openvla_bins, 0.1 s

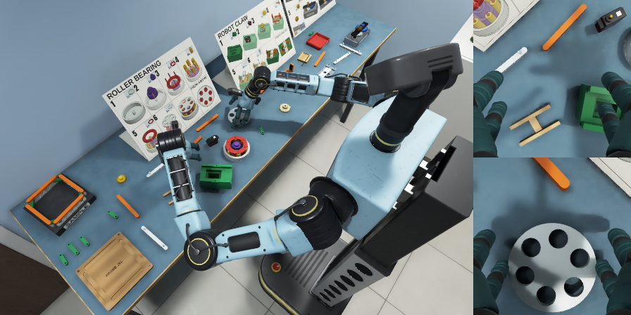R -3 -183 1317, -44 51 74, -7 -84 54, 112, tips 19 -65 131, 19 64 131, -19 55 131, -19 -55 131. L -191 -8 1077, -5 16 99, 99 -9 7, 98, tips 19 57 131, 19 -57 131, -19 -59 131, -19 59 131. Base. Camera 1030, 0 -54 -84

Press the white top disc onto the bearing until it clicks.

128 128 128 128 128 128 255 128 128 128 128 128 128 128 127 129 128 130 129 128 128 128 128 128 128 224 128 128 128 128 128 128 128 128 128 128 128 128 128 128 128
